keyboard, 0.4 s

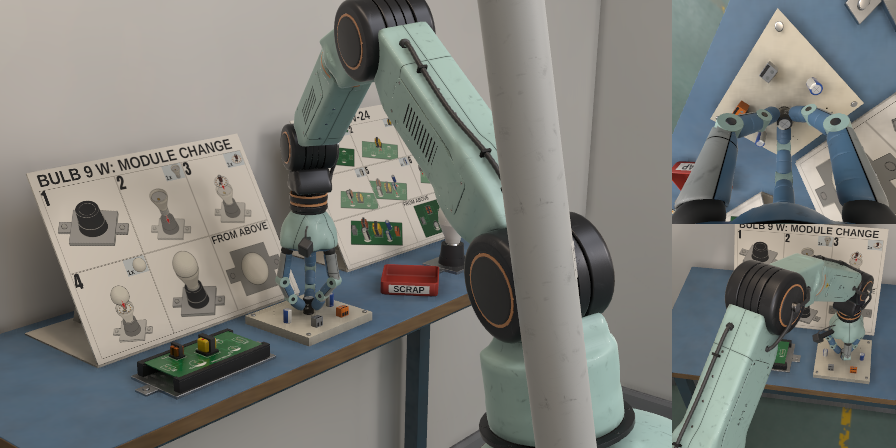R -42 569 1556, 0 100 0, -85 0 52, 13, tips 0 -14 146, 13 7 146, -12 7 146. Camera 607, 0 27 96, 100 0 0

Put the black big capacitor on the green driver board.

> a1 r25 s1 x13
